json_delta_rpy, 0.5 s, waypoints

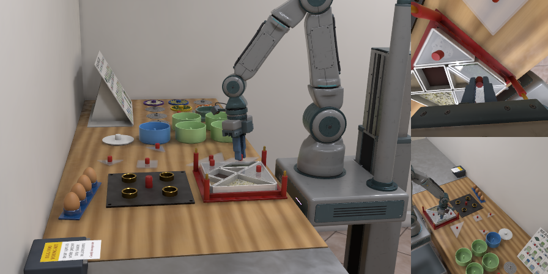R 314 -41 71, -10 10 -99, -71 -70 0, 14. Base. Camera 672 1470 609, -15 -94 -30, -99 15 2

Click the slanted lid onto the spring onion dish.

{"arm": {"position": {"x": 0.3, "y": -0.1, "z": -11.5}, "rotation": {"roll": 0.0, "pitch": -0.1, "yaw": 0.0}, "grip": 0.00}}
